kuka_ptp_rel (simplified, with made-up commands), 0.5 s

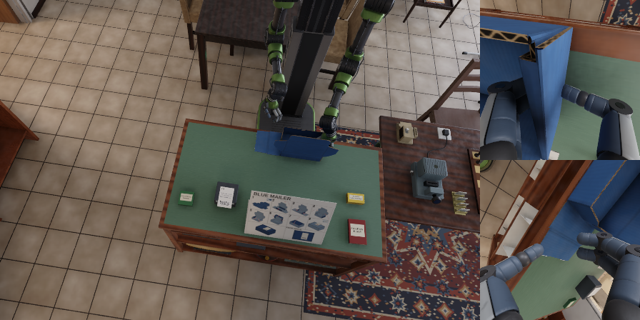R joints -7 -17 106 -14 -95 -32, 404 -187 94, 45 19 -87, 63 62 46, 44, tips 0 -31 130, 12 30 131, -12 30 131. L joints -16 9 65 -29 -75 -65, 516 121 9, 15 -23 -96, 6 97 -22, 2, tips 0 8 124, 12 -11 128, -12 -11 129. Torso joints 789. Base. Camera 1498 -375 1797, -43 1 -90, -9 99 5

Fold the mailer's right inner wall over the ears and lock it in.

R: PTP_REL {A1 3.67, A2 1.75, A3 -5.50, A4 -9.20, A5 12.30, A6 -18.43}
R: GRIP(43.6)
L: GRIP(0.0)
